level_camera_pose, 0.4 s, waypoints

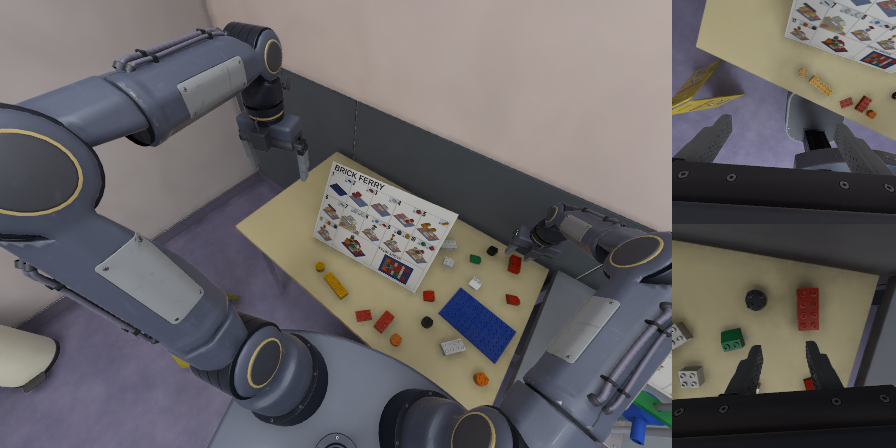R 581 719 408, 7 99 14, 89 0 -46, 46. L -125 380 433, 0 100 0, 94 0 -35, 110. Base. Camera 828, 0 81 59, 100 0 0
R645680352507599514589500454046 L469595358500600500594500465110 B500500500

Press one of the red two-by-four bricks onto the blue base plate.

R658692355509598517588500453046
